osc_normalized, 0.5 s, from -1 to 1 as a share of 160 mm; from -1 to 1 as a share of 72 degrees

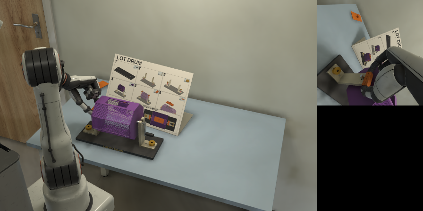R 467 232 160, 14 -52 -85, 96 27 0, 26, tips 23 34 177, 25 100 178, 9 64 89, -15 61 80, -31 59 72. Base. Camera -487 -734 1116, 68 45 -58, 56 -83 1

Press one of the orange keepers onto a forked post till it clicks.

[-0.001, -0.001, -0.031, 0.000, 0.000, 0.000, 0.81, -0.016, -0.258, 0.091, -0.019, 0.242, 0.087, 0.000, 0.000, 0.000, 0.000, 0.000, 0.000, 0.000, 0.000, 0.000, 0.000, 0.000, 0.000]
